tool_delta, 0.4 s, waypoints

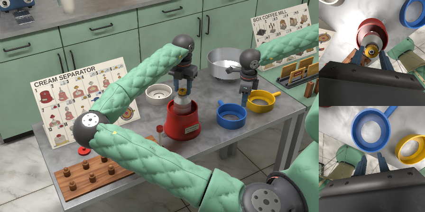R 341 914 1230, 0 100 0, 35 0 94, 32. L 70 832 1212, 0 100 0, 87 0 -50, 46. Base. Camera 1046, -2 60 80, 100 3 0

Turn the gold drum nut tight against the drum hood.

R500500500500500500500 L500500500500500399500 B500500500
